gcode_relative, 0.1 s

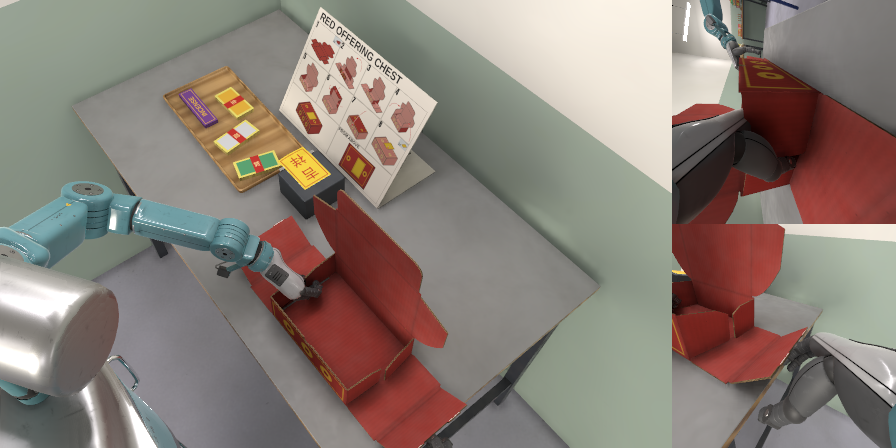R 476 -281 20, -1 54 -84, 99 12 7, 69, tips 15 5 124, 21 89 125, 4 89 125. L 546 128 21, 63 -1 -77, 0 100 -1, 0, tips 15 -42 123, 18 -53 124, 4 -54 123. Base. Camera 207 -404 1173, 35 45 -83, 78 -62 -1

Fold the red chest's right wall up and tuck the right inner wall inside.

T1 G91 G1 X-0.2 Y11.7 Z0.1 A-2.1 B0.1 C0.0 S69.4
